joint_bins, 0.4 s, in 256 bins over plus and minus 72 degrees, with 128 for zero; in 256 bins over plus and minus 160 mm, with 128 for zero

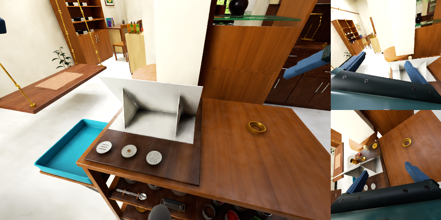R joints 69 83 -18 136 -88 97 76, 360 -322 374, 70 4 -71, -31 -88 -35, 103. L joints 63 64 8 142 -110 93 17, 363 286 507, 98 -17 -10, -19 -88 -43, 110. Torso joints 362. Base. Camera 116 -3 503, 79 -3 -61, -3 -100 0

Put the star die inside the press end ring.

131 96 108 126 116 135 124 239 128 128 128 128 128 128 128 255 128 128 128 128
